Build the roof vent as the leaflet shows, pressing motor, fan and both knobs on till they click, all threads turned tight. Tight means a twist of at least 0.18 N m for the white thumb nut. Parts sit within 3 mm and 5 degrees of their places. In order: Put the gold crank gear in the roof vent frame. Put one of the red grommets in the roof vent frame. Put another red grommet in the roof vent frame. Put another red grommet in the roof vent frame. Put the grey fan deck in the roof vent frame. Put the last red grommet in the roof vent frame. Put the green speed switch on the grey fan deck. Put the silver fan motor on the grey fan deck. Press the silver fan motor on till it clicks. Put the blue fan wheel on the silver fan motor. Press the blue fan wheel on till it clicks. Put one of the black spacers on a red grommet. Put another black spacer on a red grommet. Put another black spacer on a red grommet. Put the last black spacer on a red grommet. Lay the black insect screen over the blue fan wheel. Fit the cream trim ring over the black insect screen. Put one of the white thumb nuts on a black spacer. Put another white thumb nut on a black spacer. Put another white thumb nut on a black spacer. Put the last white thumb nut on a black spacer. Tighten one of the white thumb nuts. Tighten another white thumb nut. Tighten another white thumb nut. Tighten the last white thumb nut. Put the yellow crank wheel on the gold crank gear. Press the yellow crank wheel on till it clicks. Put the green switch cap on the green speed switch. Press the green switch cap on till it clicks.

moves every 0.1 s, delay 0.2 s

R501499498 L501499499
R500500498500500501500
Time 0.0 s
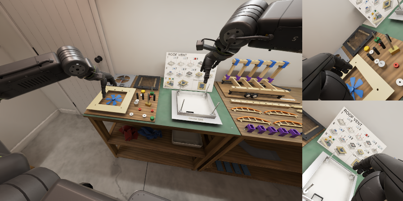C543 R554552346500600500526500596080t513490603i518589604m503590605r489590602l476588586e594507262 L447575351500600500474500403081t513510603i518411604m503410605r489410602l476412586e381542282

R497500497500501504500
R491502496499503511500e501501500
R483502494498506519500e501500499
R475502492496510528500e502500497
R466499490494514538500e504500496 L500499498
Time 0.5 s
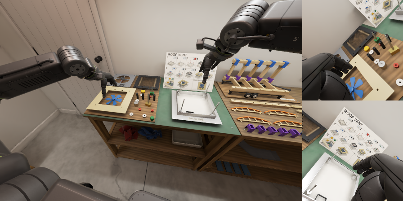C543 R552553345494600499528502596080t513490603i518589604m503590605r489590602l476588586e594508262 L447575352500600500474500403081t513510603i518411604m503410605r489410602l476412586e382542282

R460494489491519547500e505501495
R456486490488525556500e507501494
R455476492484530564500e508502493
R457464497480536571500e509502492
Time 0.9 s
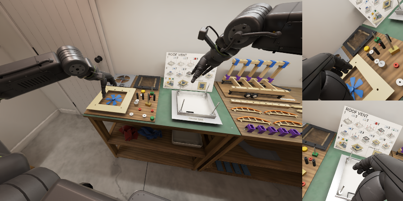C543 R538551342449586497539526588080t513490603i518589604m503590605r489590602l476588586e596507260 L447575351500600500474500403081t513510603i518411604m503410605r489410602l476412586e381542282

R465453503474541577500e510502491
R478444510468546582500e511503490
R495439519462550586500e511503489
R516440527457553590500e512504489
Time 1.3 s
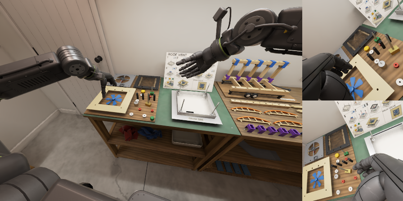C543 R524537343405526515529574560080t513490603i518589604m503590605r489590602l476588586e598507257 L447575351500600500474500403081t513510603i518411604m503410605r489410602l476412586e381542282

R537447532452555593500e512504488
R556461534449555595500e512504488
R570480532447555596500
R580500527446555596500
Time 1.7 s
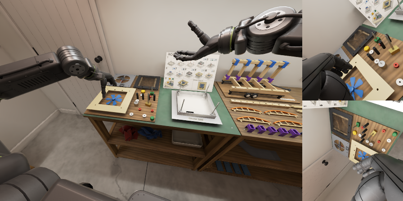C543 R532518354439463570463591517080t513490603i518589604m503590605r489590602l476588586e602508253 L447575351500600500474500403081t513510603i518411604m503410605r489410602l476412586e381542282

R582521517446554594500
R579538505448554591500
R571551493450553587500
R560560482452553582500
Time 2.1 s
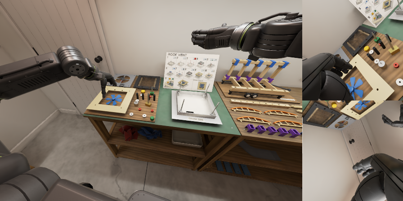C543 R559521363521496598406527521080t513490603i518589604m503590605r489590602l476588586e605509249 L447575351500600500474500403081t513510603i518411604m503410605r489410602l476412586e381542282

R548564472454553576500e508505492
R536564465457552568500e506505494
R525559461459550560500e505503495
R516552459463546551500e504504497
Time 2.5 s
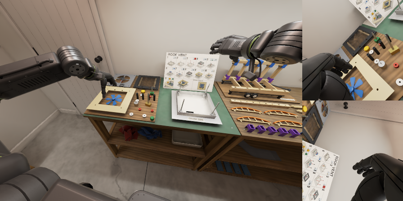C543 R576543356540568561433476571080t513490603i518589604m503590605r489590602l476588586e608511246 L447575351500600500474500403081t513510603i518411604m503410605r489410602l476412586e381542282

R509543461467541543500e503503498
R504534465472534534500
R501524471477526525500
R500516479484518517500
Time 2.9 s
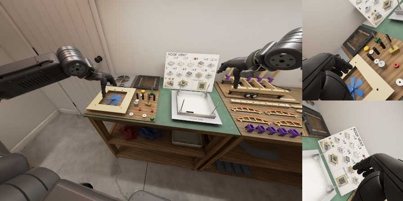C543 R580557344517596520480484597080t513490603i518589604m503590605r489590602l476588586e609512245 L447575351500600500474500403081t513510603i518411604m503410605r489410602l476412586e381542282

R500508487490511509500
hold
hold
hold
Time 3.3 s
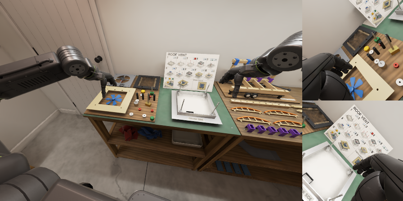C543 R579563337501600501501499600080t513490603i518589604m503590605r489590602l476588586e610513245 L447575351500600500474500403081t513510603i518411604m503410605r489410602l476412586e381542282

hold
hold
hold
R500499498
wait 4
Li499500500m500507500r500502500
Li497500500m500525495r500521501l501508504
Li496500500m501545478r501546487l503534504
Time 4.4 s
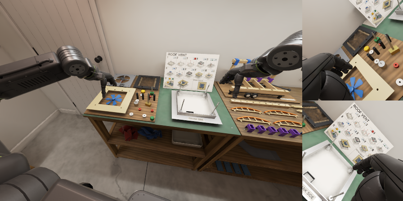C543 R579563337501600500502500600080t513490603i518589604m503590605r489590602l476588586e610513245 L447575351500600500474500403081t513510603i518411604m503410605r489410602l476412586e381542282

Li496500500m502544461r502551465l506553486
Lm501527463r502534454l505545465
Lm500509478r501512467l503523463
Lm501502494r501502488l500503478
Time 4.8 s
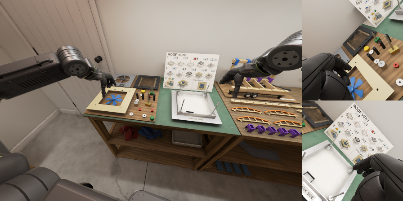C543 R579563337501600500502500600080t513490603i518589604m503590605r489590602l476588586e610513245 L447575351500600500474500403062t513510603i514412604m504459577r491462580l481457584e381542282

Lm500500498r500500498l500500493
Lr500500498 B501500500
Ll501499497 B506501502
Ll500499497 B516503505
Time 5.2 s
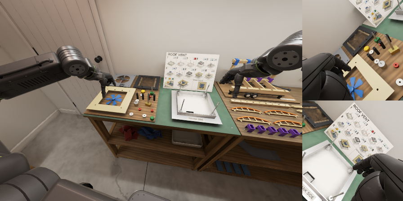C543 R579563337501600500502500600080t513490603i518589604m503590605r489590602l476588586e610513245 L447575351500600500474500403060t513511603i513412604m505463564r492467558l482468553e381542282

Lr500500499 B528505509
Ll500500499 B538507512
R500502504 B546508514
B551510516
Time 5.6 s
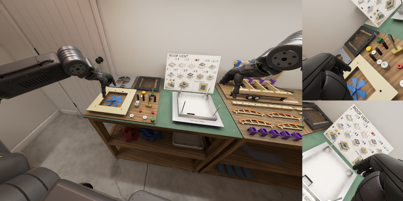C542 R579562338501600500502500600080t513490603i518589604m503590605r489590602l476588586e610513247 L447575352500600500474500403060t513511603i513412604m505463563r492466556l482467550e382542285

B555510517
B556511518
B555510517
B551510516
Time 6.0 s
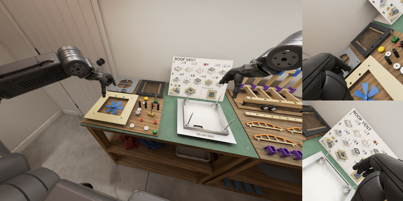C543 R579563337501600500502500600080t513490603i518589604m503590605r489590602l476588586e609513245 L447575352500600500474500403060t513511603i513412604m505463563r492466556l482467550e381542283

B545508514
B536507512
B526505508
B516503505
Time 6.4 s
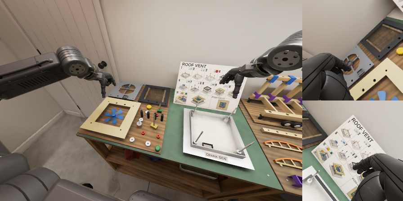C543 R579563336501600499502501600080t513490603i518589604m503590605r489590602l476588586e610512245 L447576351500600499474500403060t513511603i513412604m505463563r492466556l482467550e381542282

hold
hold
hold
hold
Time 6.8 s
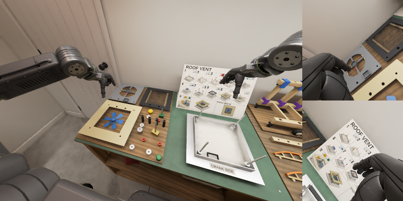C543 R579563336501600500502500600080t513490603i518589604m503590605r489590602l476588586e610512243 L447575351500600500474500403060t513511603i513412604m505463563r492466556l482467550e381542281

hold
hold
hold
hold
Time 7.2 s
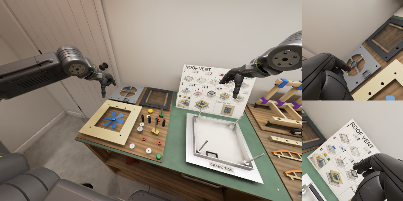C543 R579563337501600500502500600080t513490603i518589604m503590605r489590602l476588586e610513245 L447575352500600500474500403060t513511603i513412604m505463563r492466556l482467550e381542283

hold
hold
hold
R510503495500499500500e509510495 L505501497499505500500t500498501i500502501
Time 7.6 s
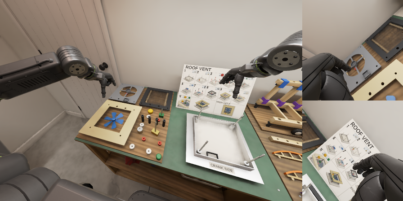C543 R579563337501600500502500600080t513490603i518589604m503590605r489590602l476588586e610513245 L447575351500600500474500403060t513511603i513412604m505463563r492466556l482467550e381542283

R523506489500497500500e519522488 L511503494498511499500t500493501i500507501
R541511481500496500500e530539478 L520506489497519499500t500488501i500512501
R556516475500494501500e535552470 L528508486496525498500t500488501i500512500
R568520470500493500500 L534511484495530498500i500510500
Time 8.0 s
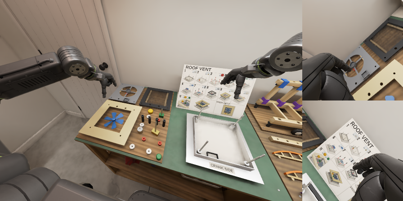C543 R583564335501600500501500600080t513490603i518589604m503590605r489590602l476588586e615518241 L449576351500600499468499405055t513508604i513417605m505463563r492466556l482467550e382542283

R574522467500492500500 L537512483494533498500i500504500
R577522466500492500500 L538512483494535497500t500497498i500503500
R576522466500492500500 L537513482494536497500t500499500i500507500
R573521467500492500500 L537513482494536497500t501477498i502527495m500500498r500500498l500500498
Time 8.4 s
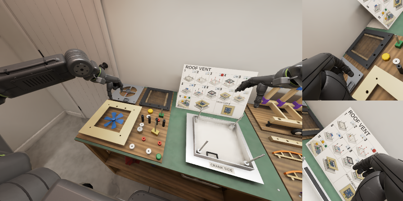C543 R600569328500600500494500600080t513490603i518589604m503590605r489590602l476588586e622530233 L457579347501600494444495417038t513496605i513428606m505463563r492466556l482467550e383541285

R568520469500493500500 L537513482493536497500t500498500i500499500m500501500r500500499l501500500
R556517474500494500500 L538513483493536497500t500500499r500499500e525491529
R543513480500495499500 L538514482493535497500m500500501r500500501l500500501e529492531
R526508488500497499500 L538513483494535496500e532495532
